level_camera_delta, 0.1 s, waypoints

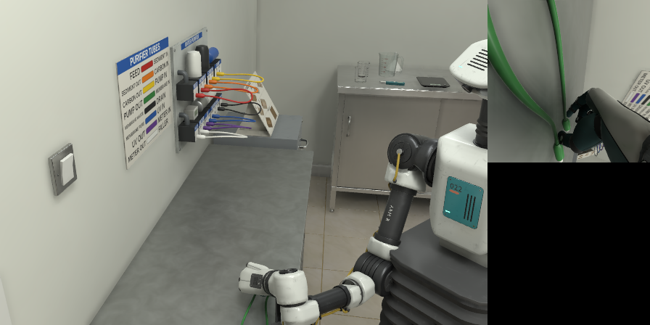R 42 836 1081, 19 60 78, -97 0 24, 17, tips 15 25 125, 15 69 125, 6 44 74, -9 40 66, -21 39 60. Base. Camera 1668, 0 40 92, 100 0 0

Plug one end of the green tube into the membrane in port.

R500500501499500500499t501500500i500500500m501500500r500500499l500500499 B500500500
